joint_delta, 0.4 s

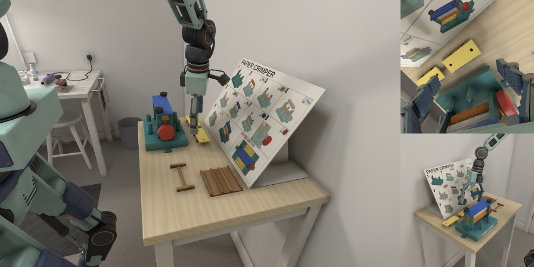R joints 26 47 46 110 -38 35 -117, 500 137 91, 5 20 -98, -38 -90 -20, 111. Torso joints 390. Base. Camera 329 -490 399, 25 84 -49, 96 -27 2

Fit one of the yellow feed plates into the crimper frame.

R354558434410373564438500 B500500500
